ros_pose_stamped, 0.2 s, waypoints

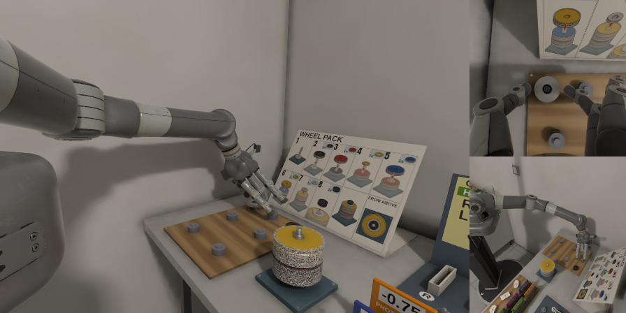R 857 -87 47, 35 -32 -88, -65 -76 1, 63, tips 0 -45 176, 30 117 163, 0 42 178, -30 124 158. Base. Camera 10 -256 374, 94 26 -21, 27 -96 1
pose: {position: {x: 0.8572, y: -0.0870, z: 0.0466}, orientation: {x: 0.909, y: -0.337, z: 0.227, w: 0.092}}
gripper: {position: 0.0633}
thumb: {thumb_x: 0.0000, thumb_y: -0.0445, thumb_z: 0.1758}
index: {index_x: 0.0303, index_y: 0.1172, index_z: 0.1635}
middle: {middle_x: 0.0000, middle_y: 0.0421, middle_z: 0.1777}
ring: {ring_x: -0.0303, ring_y: 0.1238, ring_z: 0.1579}
base: {forward: 0.0000, left: 0.0000, turn_left: 0.000}

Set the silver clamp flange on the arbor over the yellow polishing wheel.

pose: {position: {x: 0.8573, y: -0.0869, z: 0.0365}, orientation: {x: 0.909, y: -0.337, z: 0.227, w: 0.092}}
gripper: {position: 0.0636}
thumb: {thumb_x: 0.0000, thumb_y: -0.0450, thumb_z: 0.1758}
index: {index_x: 0.0303, index_y: 0.1212, index_z: 0.1605}
middle: {middle_x: 0.0000, middle_y: 0.0425, middle_z: 0.1777}
ring: {ring_x: -0.0303, ring_y: 0.1251, ring_z: 0.1569}
